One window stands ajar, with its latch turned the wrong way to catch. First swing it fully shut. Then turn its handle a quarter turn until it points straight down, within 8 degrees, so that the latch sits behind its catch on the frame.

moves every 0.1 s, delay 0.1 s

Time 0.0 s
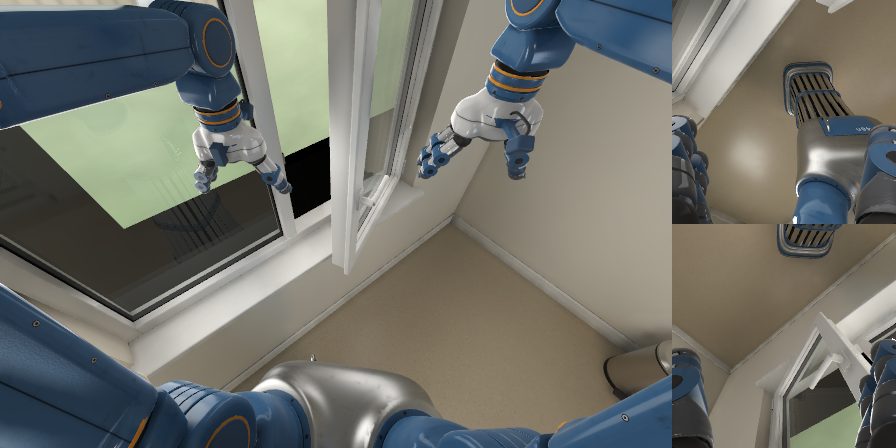C551 R551569334500600500401500513115t500428616i515570617m485570617e566522259 L456582341500600500599500487115t500572616i515429617m485429617e430521268

hold
R500505502501501503500t500505500i500494500m500494500
R500512506502501507500t500511500i500488500m500488500
R500520511504502511500t500511500
R501527515505503515500t500510499i500490499m500490499
R501530517505503517500t500510499i500490499m500490499
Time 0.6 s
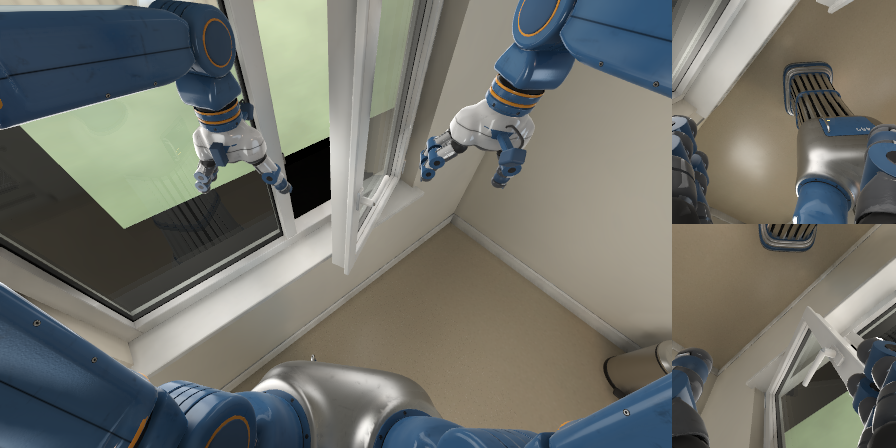C551 R551575338487599504402487515099t500438617i515560618m485560618e568522259 L456582341500600500599500487115t500572616i515429617m485429617e430521268

R501531517505503517500t500511500i500489500m500489500
R502531518506503517500t500511500i500488500m500488500
R502531518506503517500t500512500i500488500m500488500
R503531518505503517500t500511500i500488500m500488500
R503531517505504517500t500512500i500488500m500488500
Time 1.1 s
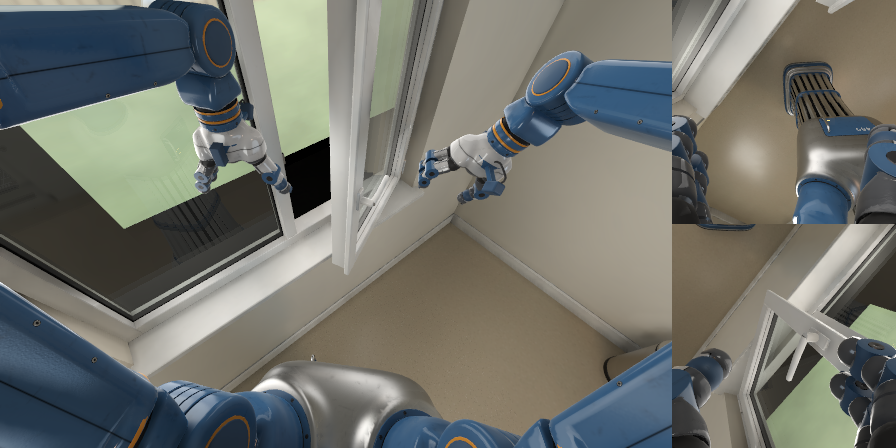C551 R552593348457589515413455518070t500452616i515545617m485545617e573526263 L456582341500600500599500487115t500572616i515429617m485429617e430521268

R502530517506504517500t500512500i500488500m500488500
R502529517506503517500t500512500i500488500m500488500
R502528517506503517500t500503499i500497499m500497499
R501527517506503517500t500511497i500491498m500491498
R501527517505503517500t500505500i500496500m500496500
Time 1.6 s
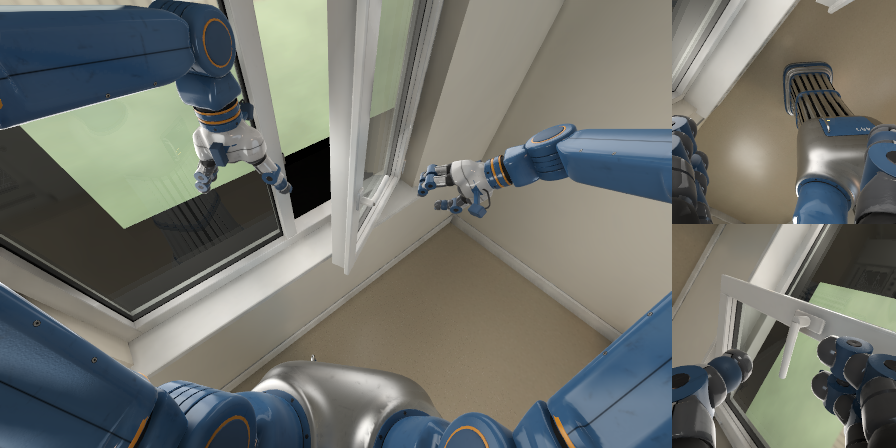C551 R553609358433568528433427516044t500466616i515532617m485532617e583535273 L456582341500600500599500487115t500572616i515429617m485429617e430521268

R500526516505503517500t500508498i500494499m500494499
R498525514505504517500t500514494i500489496m500489496
R498523514506504517500t500502500i500498500m500498500
R497522513506503517500t500506498i500494498m500494498
R496521512505503517500t500493503i500504502m500504502
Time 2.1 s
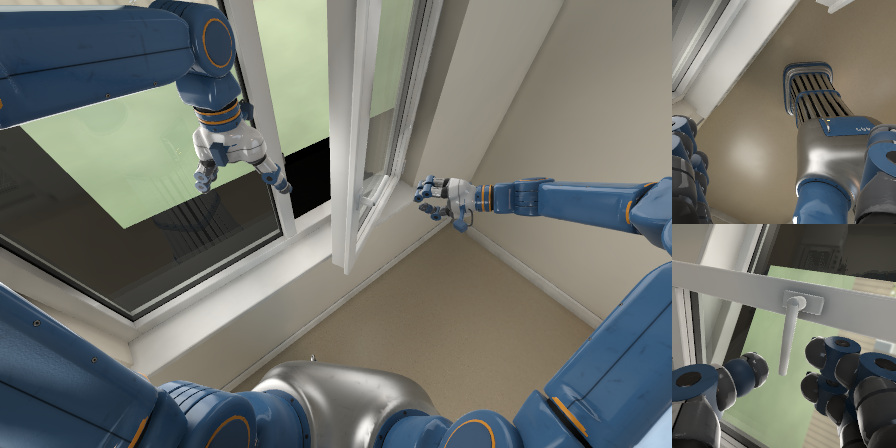C551 R553623366417540538461409511024t500477613i515524615m485524615e595553283 L456582341500600500599500487115t500572616i515429617m485429617e430521268

R494519512505503517500i500504502m500504502
R493518511505503517500
R493515508505503515500
R493512506504503513500
R493508504503503510500t500499501
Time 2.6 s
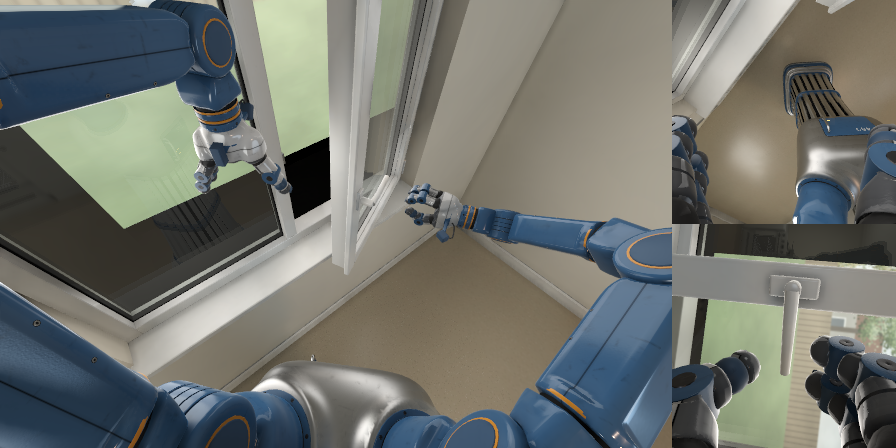C551 R549633372411510545491400503034t500471615i515527617m485527617e604576289 L456582341500600500599500487115t500572616i515429617m485429617e430521268

R495505502502502507500
R497502501502501504500
hold
hold
hold
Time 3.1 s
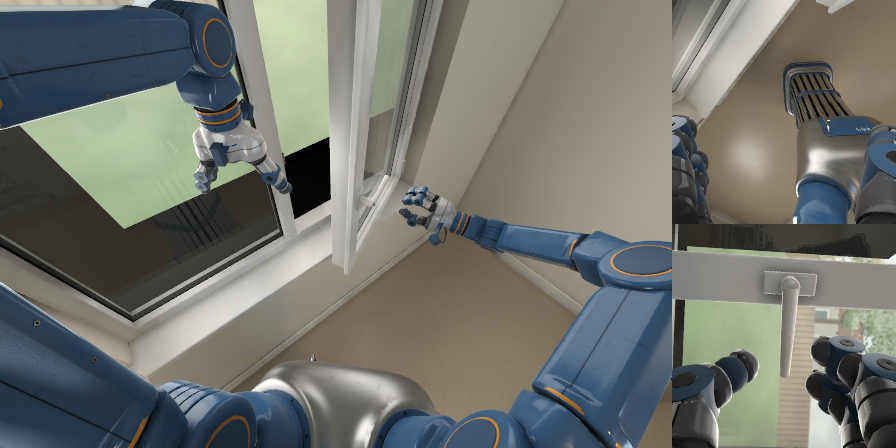C551 R548635374412500547500400500035t500470616i515528617m485528617e605585290 L456582341500600500599500487115t500572616i515429617m485429617e430521268

hold
R498499506t500504500i500496500m500496500
R496498513t500506500i500495500m500495500
R493498518i500495500m500495500
R492497520t500506500i500494500m500494500
R491497521t500506500i500494500m500494500
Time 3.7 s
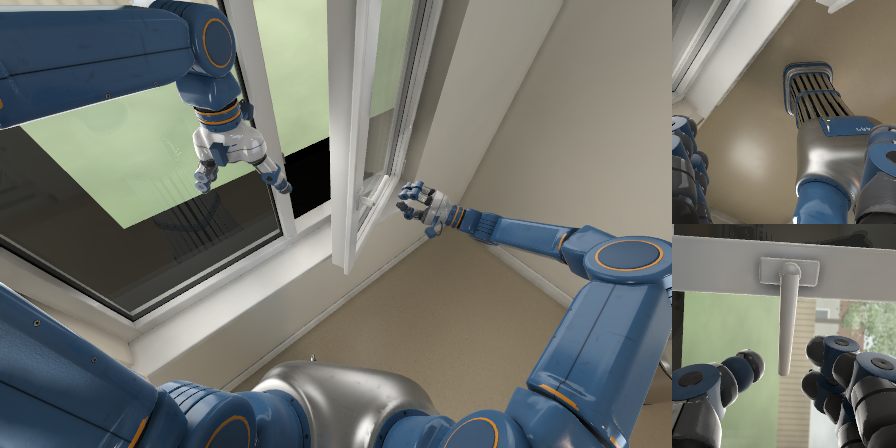C551 R546635380412500547500400500026t500475616i515524618m485524618e603587293 L456582341500600500599500487115t500572616i515429617m485429617e430521268

R490498520t500506500i500494500m500494500
R488498517500500500500t500506500i500494500m500494500 L500499499
R488498514t500506500i500494500m500494500
R489499510t500506500i500494500m500494500
R490499507t500506499i500492502m500492502
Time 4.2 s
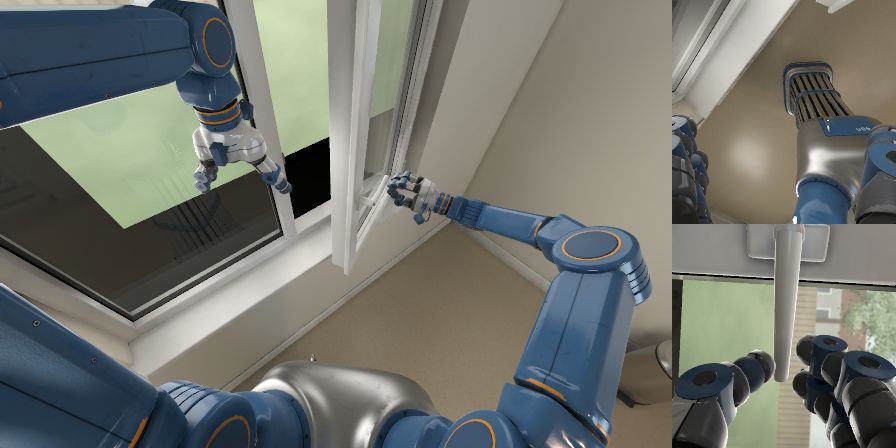C551 R540634390412500547500400500011t500483616i515517618m485517618e597590300 L456582341500600500599500487115t500572616i515429617m485429617e430521268

R487499506500502500500t500506500i500492502m500492502 L500500499
R482499506500504500500t500506500i500492500m500492500e495497503
R475500509500506500500t500501500i500494499e493500506
R466500513500507500500t500504497i500493496m500494496e492503506
R464500515500508500500m500497497e490505508
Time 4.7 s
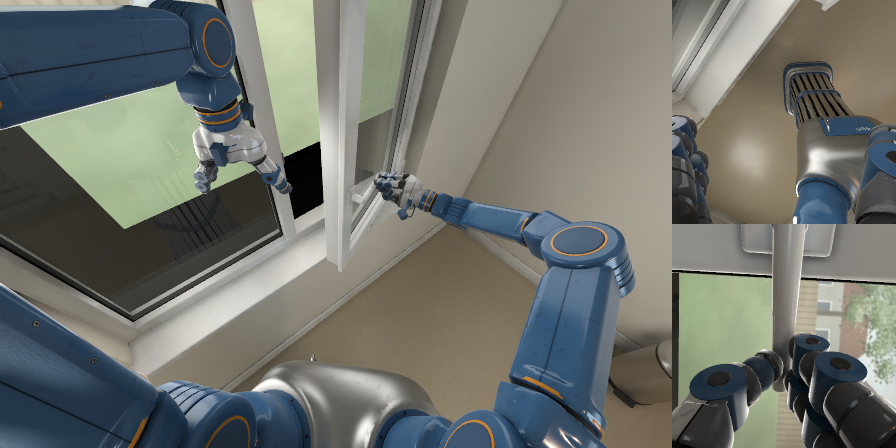C551 R528634395416500554500400500000t500487617i515511621m485509620e592591304 L456582341500600500599500487115t500572616i515429617m485429617e430521268

R466500516500509500500i500496498m500500499e490508508
R470500516500508500500t500503498i500497499m500498499e490512508
R473500515500508500500i500498500
R475499515500508500500t500502499i500497499m500498499
R476500515500507500500t500502499m500497499
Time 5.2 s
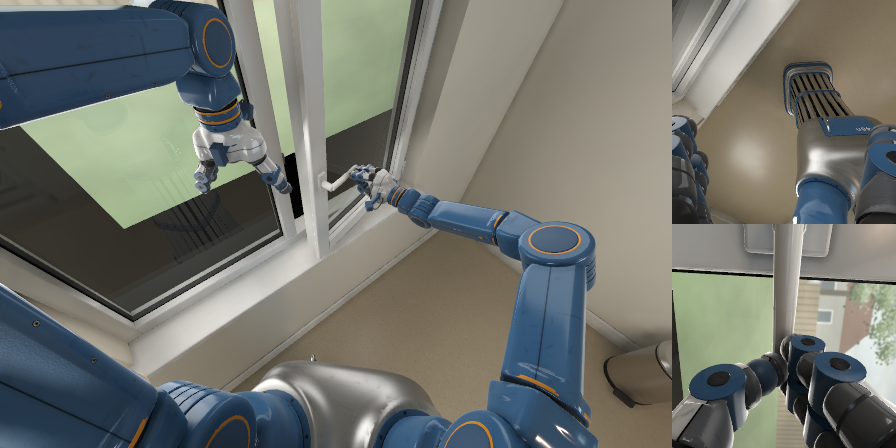C551 R513634403424499565500400500000t500492614i515507619m485507619e588596308 L456582341500600500599500487115t500572616i515429617m485429617e430521268

R478499515500506499500t500502499i500497499m500497499
R478500513500505499500t500503499i500497499m500497499e490522504
R480500510500504500500e495549497
R487500510500505501500t500502500i500499499m500498499e495557493
R493499512500505500500t500501502i500499500m500499500e489544496
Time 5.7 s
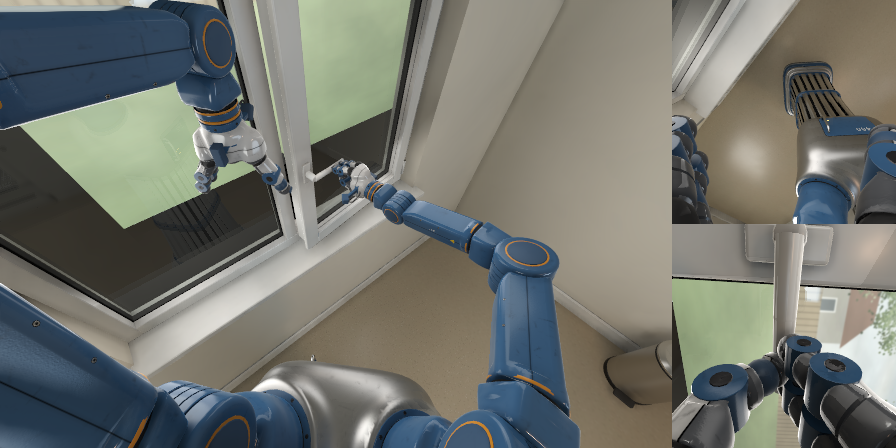C551 R502634410431500572500400500000t500493614i515505618m484505618e582611310 L456582341500600500599500487115t500572616i515429617m485429617e430521268

R489499511500504500500t500504499i500496498m500496498
R488499510500504500500t500505498i500495497m500495497
R489499509500504500500t500503498i500496498m501496498
R491500508500504500500
R491500507500503500500t500505497i499494497m501494497
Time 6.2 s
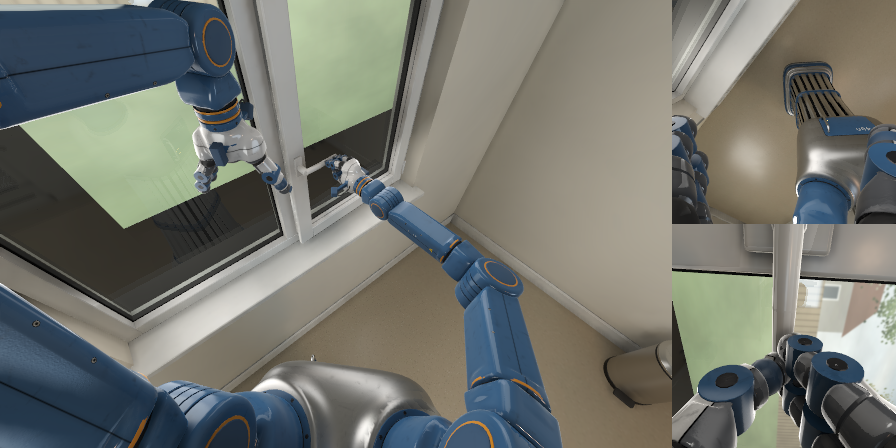C551 R496633416437500577500400500000t500494614i516505618m484505618e574628309 L456582341500600500599500487115t500572616i515429617m485429617e430521268

R493500506500502500500t500501500i499498499m501498499
Rt500504498i499495498m501495498
Rt500498501i499501500m501501500
Rt500498501
Rt500508494i499491495m501491495
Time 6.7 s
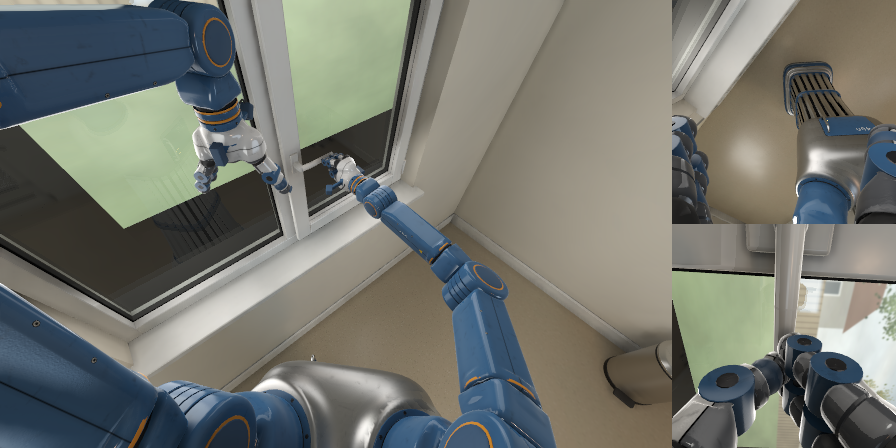C551 R494634418439500579500400500000t500494615i516506618m484506618e569632310 L456582341500600500599500487115t500572616i515429617m485429617e430521268

Rt500510493i499490494m501490494
Ri499489494m501489494
R499499499i499490494
Ri499491495m501491495
Rt500496502i499502501m501502501
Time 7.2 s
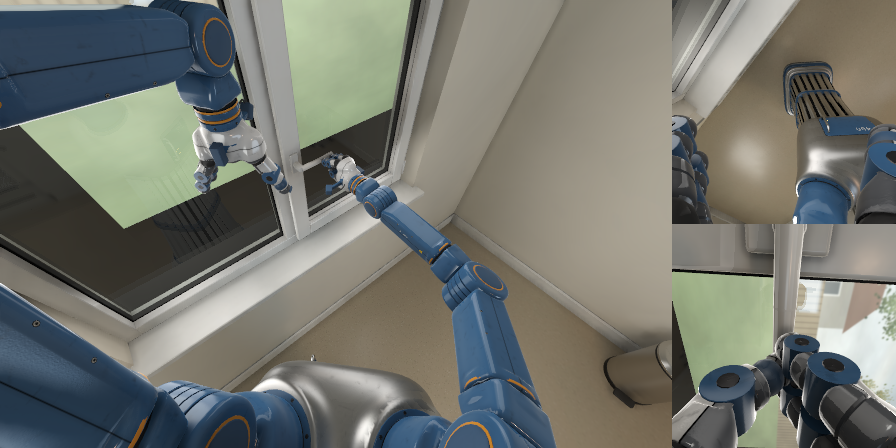C551 R494633418439500579500400500000t500496614i517503617m484503617e569632310 L456582341500600500599500487115t500572616i515429617m485429617e430521268

hold
Ri499504502m501504502
hold
Rm501502501
R500500500i498502501
R498499502m501500500
R497499503m501500500
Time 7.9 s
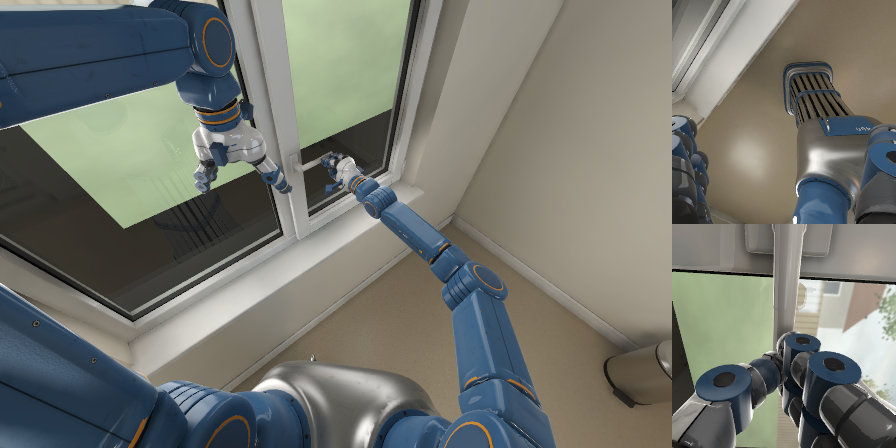C551 R494634418439500579500400500000t500492615i517505618m483506619e569632310 L456582341500600500599500487115t500572616i515429617m485429617e430521268

R496499504t500513490i499488492m501487492
R497500504t500519486i499483488m501482488
R496499505t500516490i499486491m501486491
R496499505t500496503i498505503m502504502
R497500504t500493504
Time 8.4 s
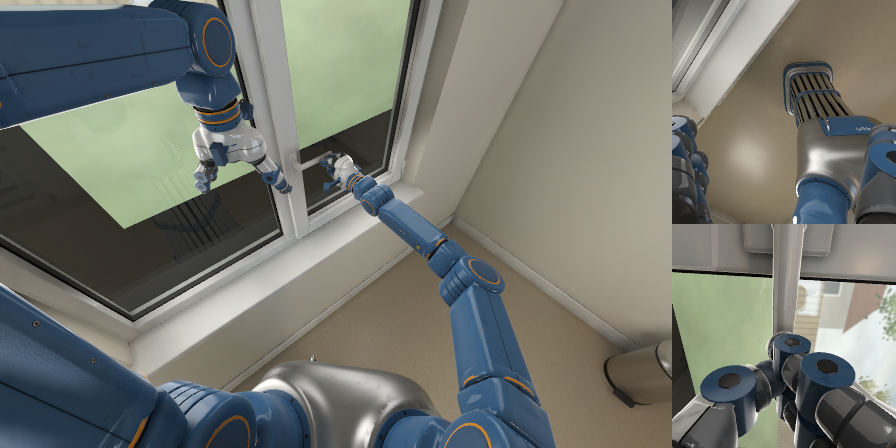C551 R492633421439500579500400500000t500499612i518496613m482499615e566629312 L456582341500600500599500487115t500572616i515429617m485429617e430521268

R500501499t500495504
Rt500507494i497495496m503491494
Rt500495503i497506503m503504502
Rt500508494i497493495m503491494
Rt500505497i497496497m503495497
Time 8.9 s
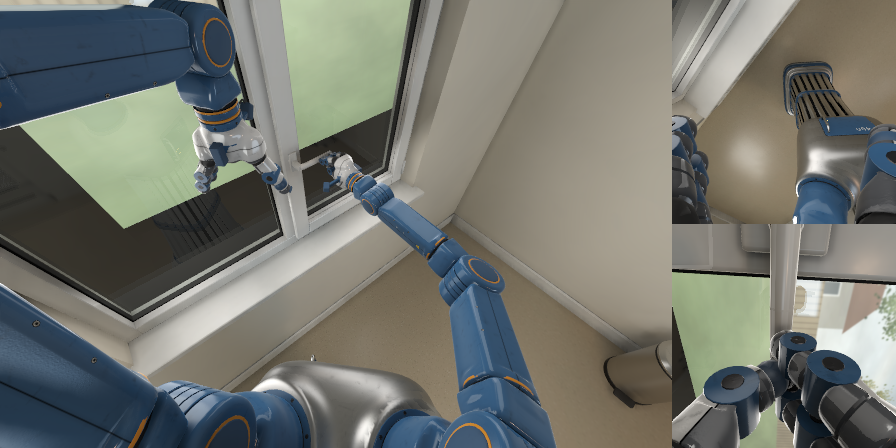C551 R492633420439500579500400500000t500498613i519500615m482500616e566629312 L456582341500600500599500487115t500572616i515429617m485429617e430521268

Rt500503499i497498499m503498499
Rt500494503i497506504m503506503
hold
Rt500493502i499507504m501506503
R499501500t500488503i499511504m501511504
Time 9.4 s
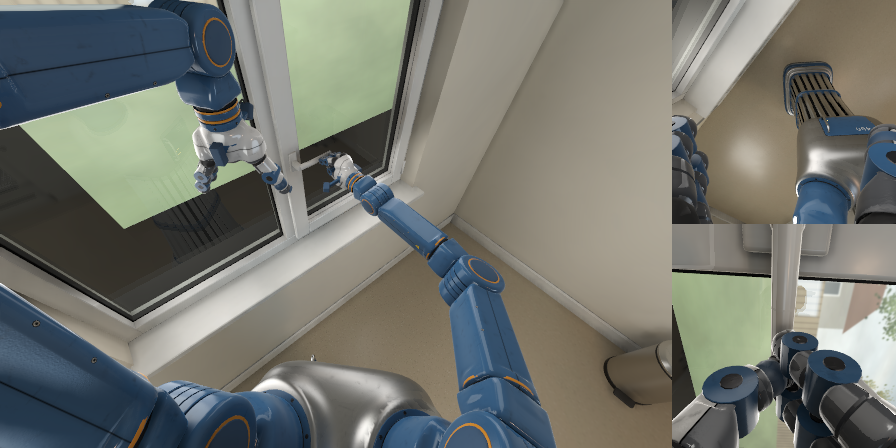C551 R492633421439500579500400500000t500497613i519502616m481501616e566629312 L456582341500600500599500487115t500572616i515429617m485429617e430521268

Rt500485503i499514501m501517502
R499501501t500484503i498513499m501519501
R498501502t500487501i498515498m502516499
R497501503i497514499m502513499
R496500503500501500500i498509500m502507500
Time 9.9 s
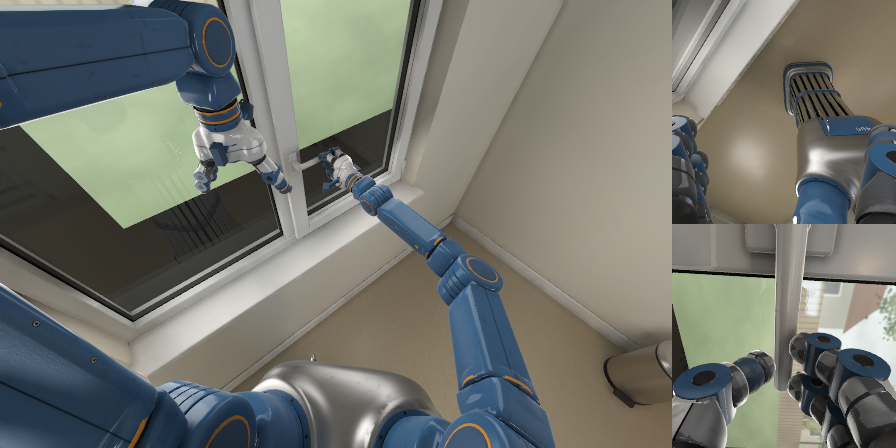C551 R492634421439500579500400500012t500481616i517515617m483516617e566629312 L456582341500600500599500487115t500572616i515429617m485429617e430521268

R496499504t500498500i499504500m502503500
R497500504
R498499503501501500500
R498500501
hold
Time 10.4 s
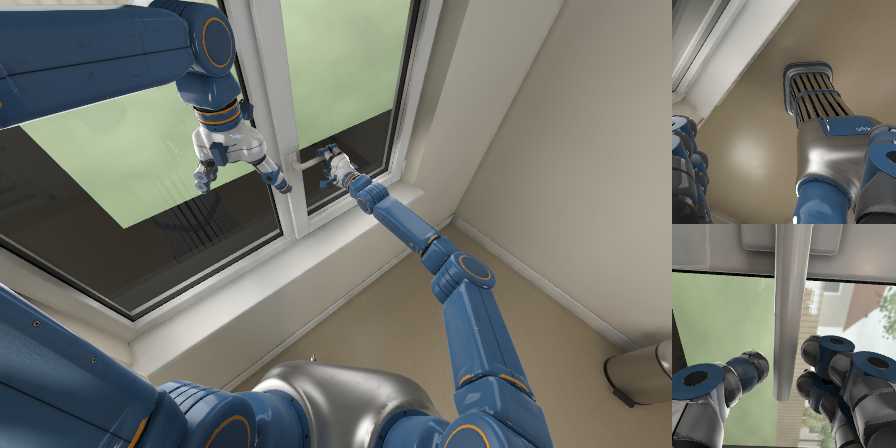C551 R490634423440500580500400500020t500478616i515521617m485521617e562629313 L456582341500600500599500487115t500572616i515429617m485429617e430521268

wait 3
Rt500503500i500498500m500497500
Rt500505500i500496500m500495500
hold
Rt500505500i500496500m500495500
Rt500505500i500495500m500500499
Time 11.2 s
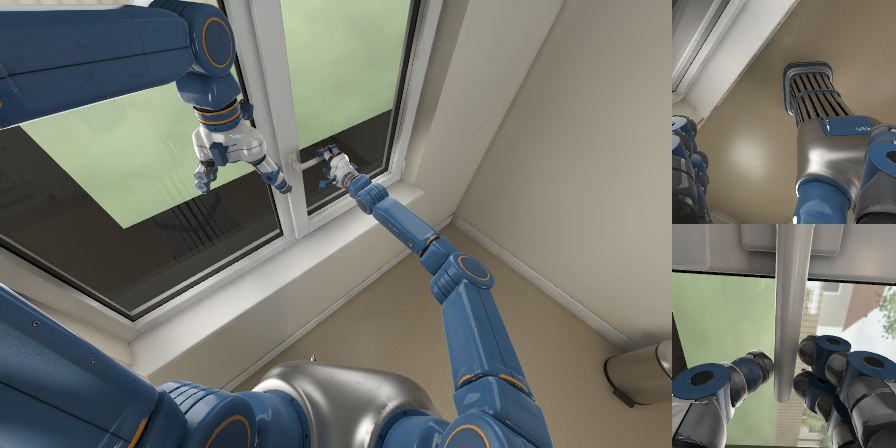C551 R490634423440500580500400499014t500481616i515519617m485518618e562629313 L456582341500600500599500487115t500572616i515429617m485429617e430521268

Rt500504498i500497499m500496498
Rt500512492i500490494m500489493
Rt500519485i500484489m500482489
R500500500499500501500t500520484i500483488m500481488
R500503500498500502500i500483489
R499507500497500504500t500519486
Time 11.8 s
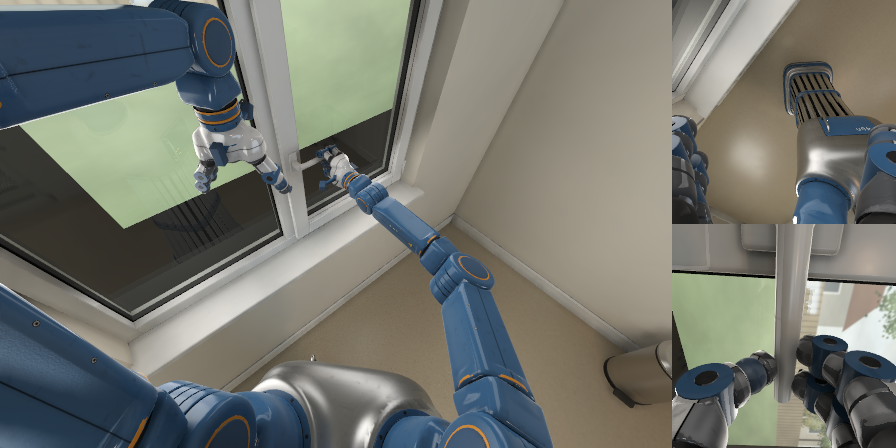C551 R490634423440500580501400500010t500484615i516517617m485516617e562629313 L456582341500600500599500487115t500572616i515429617m485429617e430521268

R498514500494500507500
R496522500491500510500m499480488
R494529499489500512500e492510498
R492530497487499513500t500516488i499481488m499478487e492512497
R490528496486499513500t500516487i500481488m500479487e493510497
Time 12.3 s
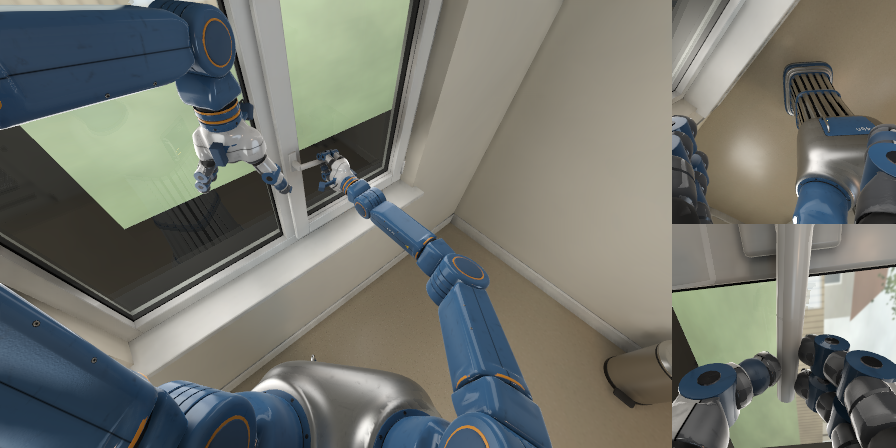C551 R489639424440497580517402509009t500487614i516519617m485519618e559631314 L456582341500600500599500487115t500572616i515429617m485429617e430521269

R489524496487499513500
R488522496487499513500
R487521495487499514500
R485520494487499514500t500513490
R484519493487499513500
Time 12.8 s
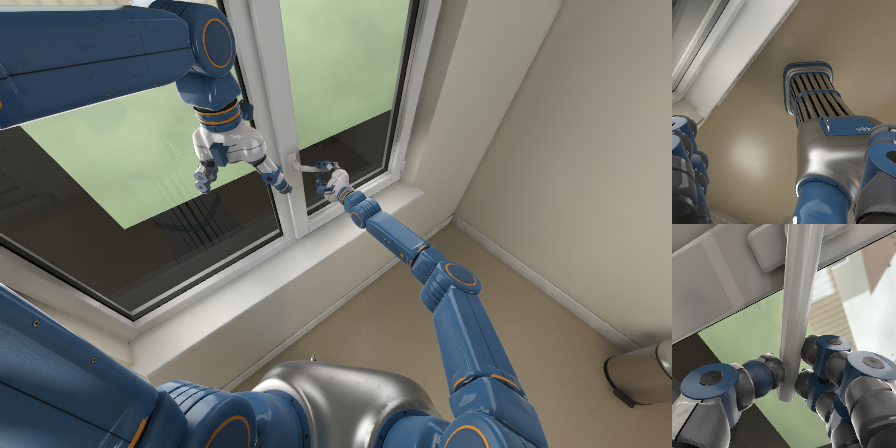C551 R486648421440498580545417531007t500490612i515520618m485519618e556636312 L456582341500600500599500487115t500572616i515429617m485429617e430521269

R483517492487499513500
R482516492487499513500
R481515491487499514500
R480514490487498514500e493508497
R479513489487498514500e496502499
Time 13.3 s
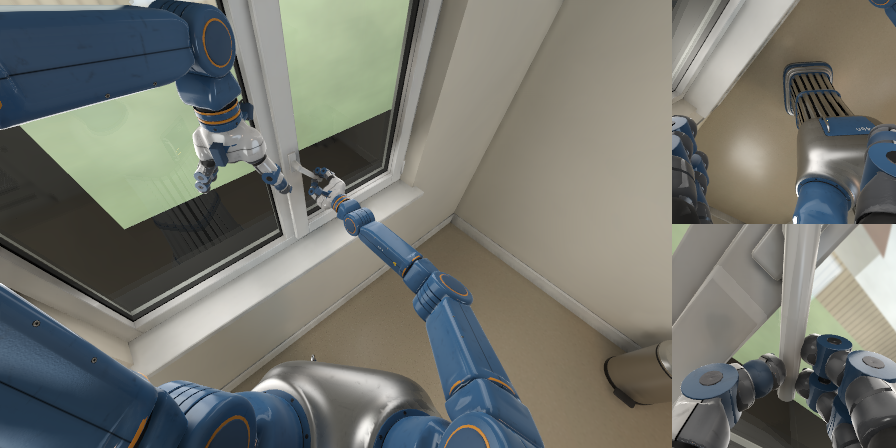C551 R482652418441498581564438545007t500490612i516520618m485519618e553642309 L456582341500600500599500487115t500572616i515429617m485429617e429521269

R478511489487498514500e496500500
R477509488488498514500e496499501
R476507487488498514500e498497502
R475505487488497514500e498494504
R475504487488497514500e498492505
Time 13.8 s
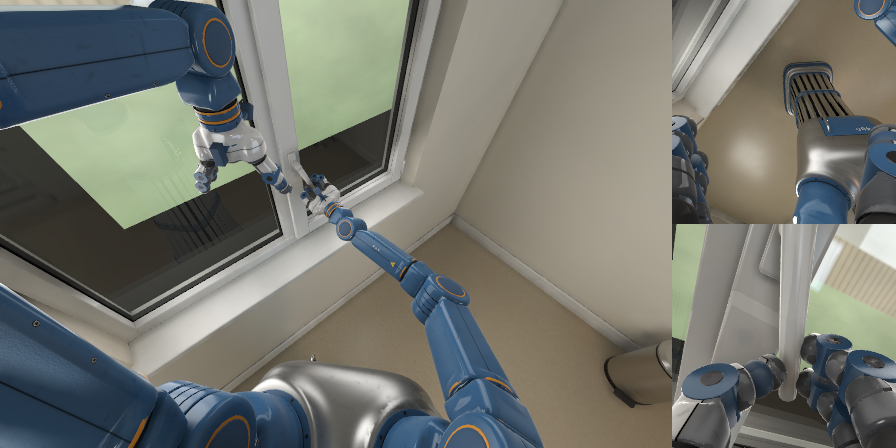C551 R476656413442499581578472556007t500490611i516520618m486520618e553641309 L456582341500600500599500487115t500572616i515429617m485429617e429521268

R476502487489497512500e497492505
R477501488491497510500e496493505
R479500490493497508500e496496503
R481499491495498507500e495497503
R482499492496498505500e495497502
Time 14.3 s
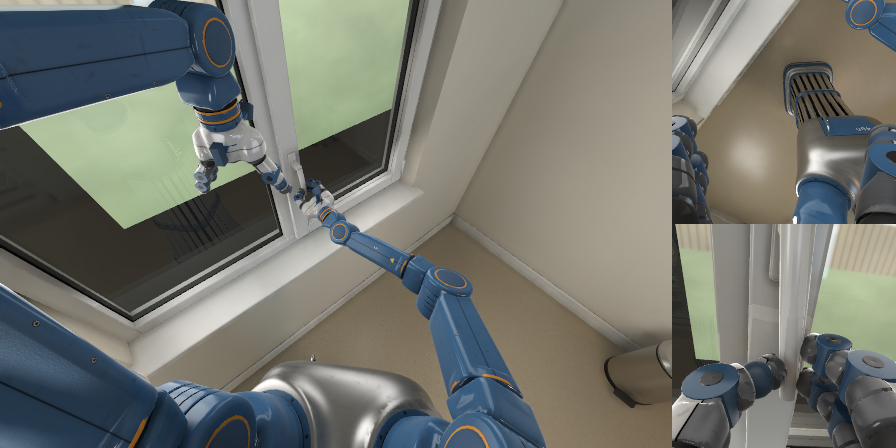C551 R472656410442500581581495558007t500490611i516520618m486520618e554638311 L456582341500600500599500487115t500572616i515429617m485429617e429521268

R483499493497497503500e495497502
R484499493e495498502
hold
hold
R490499497t500509493i499484491m499482490
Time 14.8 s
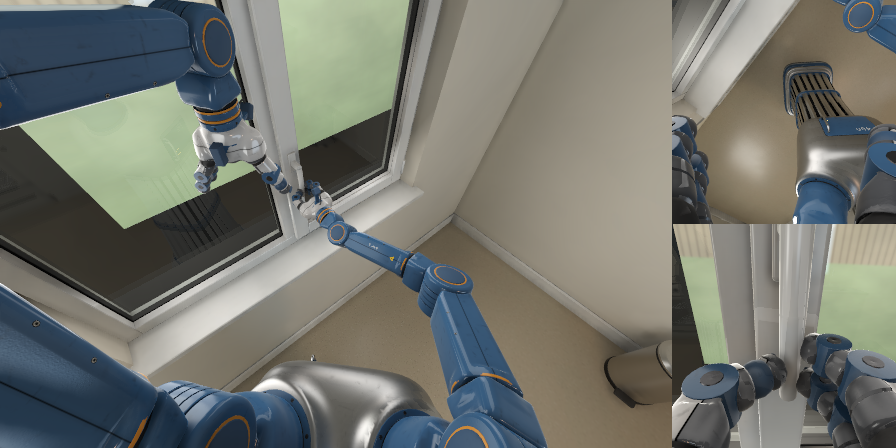C551 R471656409442500581581502558007t500490611i516520618m486520618e554637311 L456582341500600500599500487115t500572616i515429617m485429617e429521268

R495499499t500503498i500494498m500494498e499498501
R499499501t500499500i500501500m500501500e501496502
R501499502t500499500e502496502
R503499501t500499500i500502500m500502500e503496502
R505499499t500498500i500503500m500503500e506494502
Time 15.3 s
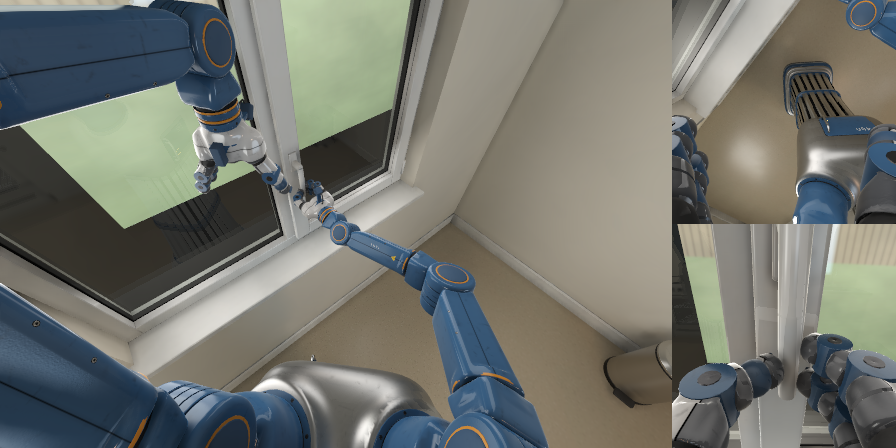C551 R472656409440501580580501560010t500488612i516521618m486521619e556635312 L456582341500600500599500487115t500572616i515429617m485429617e430521268

R509499493t500493500i500506499m500505499e513491501
R513498486t500483502i499510499m499510499e520488501
R517496477t500477503i499514499m499514499e529485498
R522496471t500481503i499511500m499511500e535487494
R524495469
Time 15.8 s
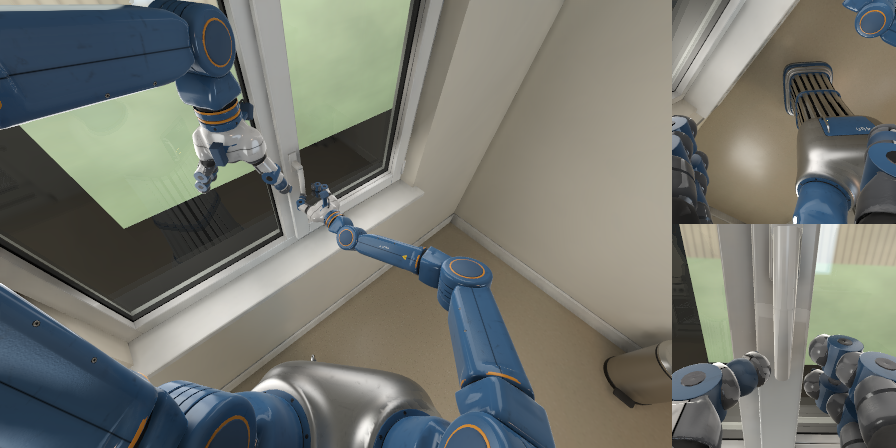C551 R478656403440500580580502560030t500475614i516528617m485528618e566630312 L456582341500600500599500487115t500572616i515429617m485429617e430521268

R523494469m500504500
R519493474
R513494481t500498500
R506496490
hold
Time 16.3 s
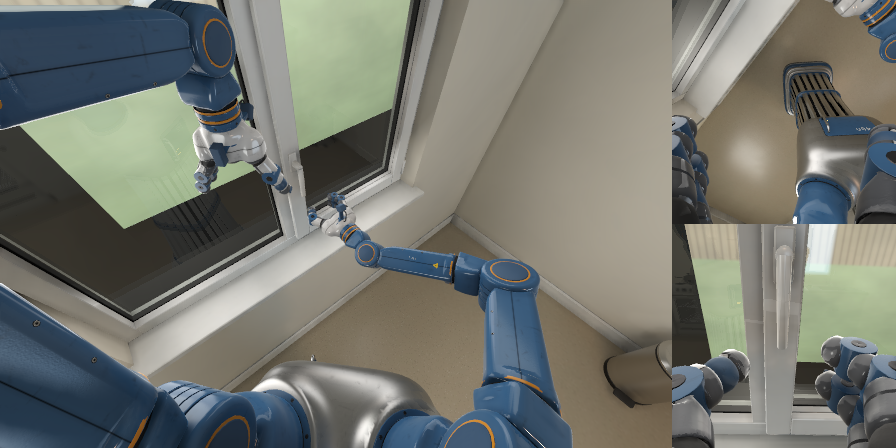C551 R489653389440501580580502560049t500464616i515535617m485536618e582624307 L456582341500600500599500487115t500572616i515429617m485429617e430521268

hold
hold
hold
hold
hold
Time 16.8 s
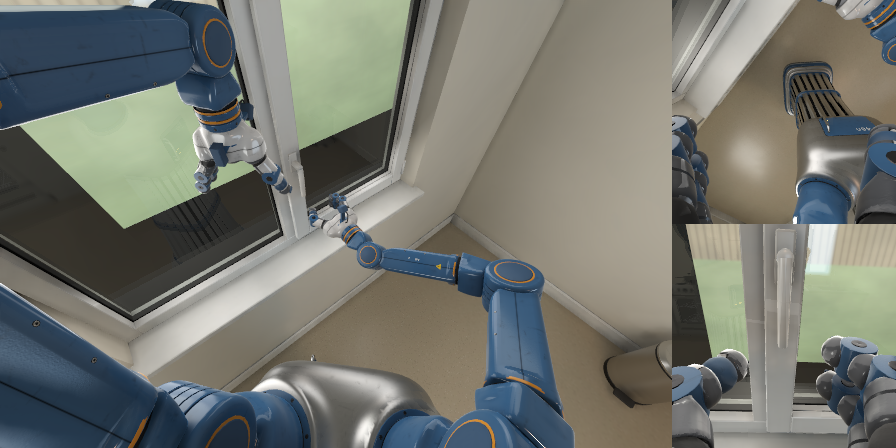C551 R489653388440501580580502560050t500463616i515535617m485536618e583624306 L456582341500600500599500487115t500572616i515429617m485429617e430521268

hold
hold
hold
hold
hold
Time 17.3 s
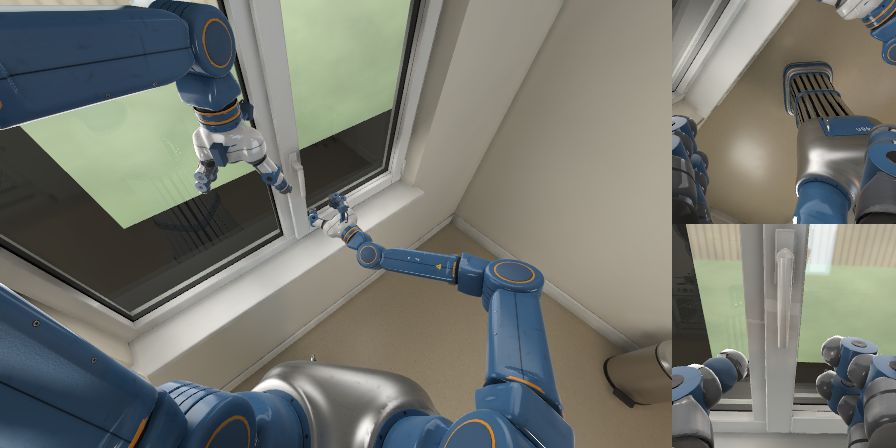C551 R489653388440500580580502560050t500463616i515535617m485536618e583624306 L456582341500600500599500487115t500572616i515429617m485429617e430521268

done
